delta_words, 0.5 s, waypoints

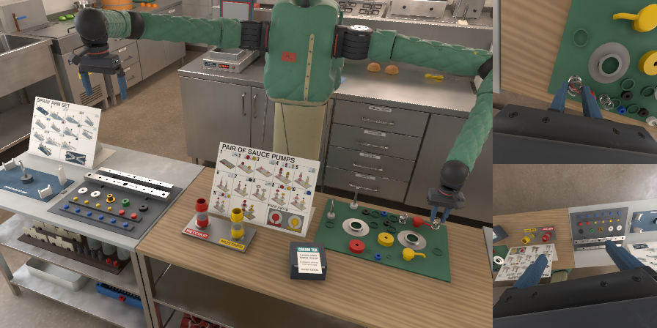R -436 458 1095, 0 100 0, -97 0 24, 110. L 725 947 1064, 0 100 -1, -97 1 24, 27. Base. Camera 1044, 0 55 84, 100 0 0

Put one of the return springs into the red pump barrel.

R left 1 down 1 near 1 L left 199 up 38 near 7 tipaway 1 close 10 B500500500
